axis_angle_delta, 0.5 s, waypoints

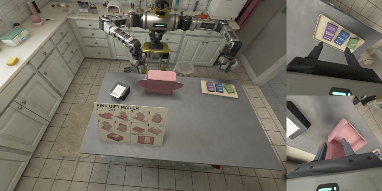R 475 -133 1061, 4 20 -98, -78 62 10, 48. L 409 524 1031, 22 4 -98, -15 99 1, 70. Base. Camera 1146 -100 1715, -56 -1 -83, -5 100 3

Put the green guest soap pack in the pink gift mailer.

right position: 7.2 -2.1 3.1; rotation: 0.33 -0.09 0.94 32.6; gripper: 4.8
left position: 3.6 11.3 -4.5; rotation: 0.09 -0.85 0.52 7.2
base: 0.0 0.0 0.0
